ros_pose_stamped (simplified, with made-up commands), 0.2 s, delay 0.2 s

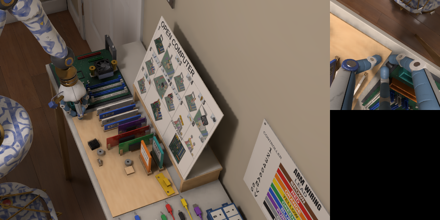R 396 53 18, 9 -17 -98, 1 99 -17, 17, tips 0 -17 146, 15 8 147, -15 8 147. Base. Camera 121 -1083 1516, 29 55 -78, 91 -40 6
pose: {position: {x: 0.3960, y: 0.0528, z: 0.0181}, orientation: {x: 0.001, y: 0.995, z: -0.085, w: 0.046}}
gripper: {position: 0.0174}
thumb: {thumb_x: 0.0000, thumb_y: -0.0166, thumb_z: 0.1463}
index: {index_x: 0.0145, index_y: 0.0083, index_z: 0.1467}
middle: {middle_x: -0.0147, middle_y: 0.0080, middle_z: 0.1466}
base: {forward: 0.0000, left: 0.0000, turn_left: 0.000}

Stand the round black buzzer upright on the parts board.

pose: {position: {x: 0.3960, y: 0.0527, z: 0.0180}, orientation: {x: 0.001, y: 0.995, z: -0.085, w: 0.046}}
gripper: {position: 0.0030}
thumb: {thumb_x: 0.0000, thumb_y: -0.0101, thumb_z: 0.1443}
index: {index_x: 0.0063, index_y: 0.0035, index_z: 0.1428}
middle: {middle_x: -0.0065, middle_y: 0.0033, middle_z: 0.1426}
base: {forward: 0.0001, left: -0.0001, turn_left: 0.000}
